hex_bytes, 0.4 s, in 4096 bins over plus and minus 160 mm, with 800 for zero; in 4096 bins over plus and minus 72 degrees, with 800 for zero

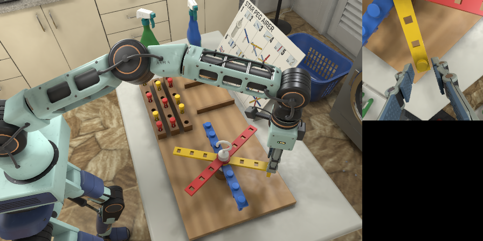R 206 704 434, 1 100 0, 27 -1 96, 36. Base. Camera 843, -6 76 65, 100 8 0

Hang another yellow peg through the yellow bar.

ABE9A866A7FC7FA90CBD2800800800
